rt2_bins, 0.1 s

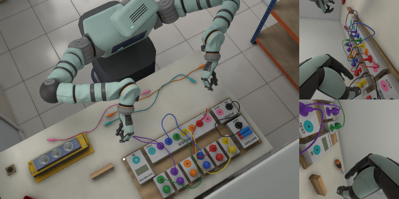R 590 -267 1013, 3 -64 -77, 100 -3 6, 10, tips 13 23 105, 13 55 105, 6 36 63. L 593 180 1012, 62 18 -77, -36 93 -6, 11, tips 13 -23 104, 13 -56 105, 5 -37 62. Base. Camera 945 -320 2180, -34 19 -92, 50 86 -1

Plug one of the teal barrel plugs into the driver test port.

0 129 128 128 128 128 128 221 128 128 128 128 128 128 128 128 128 129 128 127 128 128 128 221 128 128 128 128 128 128 128 128 128 124 128 128
